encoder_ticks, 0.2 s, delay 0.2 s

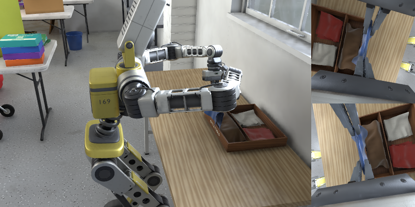R joints 103 27 -103 93 -67 63 -30, 460 -12 187, -1 39 -92, 100 0 -1, 10. L joints 85 34 -73 96 95 -90 -28, 460 80 206, 0 -28 -96, -100 0 0, 3. Torso joints 322. Base. Camera -49 -1195 866, 15 87 -47, 99 -17 0
3219,2359,878,3109,1283,2759,1711,10,3011,2436,1217,3145,3124,1025,1735,3,322,0,0,2048

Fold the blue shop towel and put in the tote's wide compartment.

3220,2363,878,3112,1282,2759,1710,6,3011,2432,1215,3143,3122,1023,1737,0,322,19,0,2085
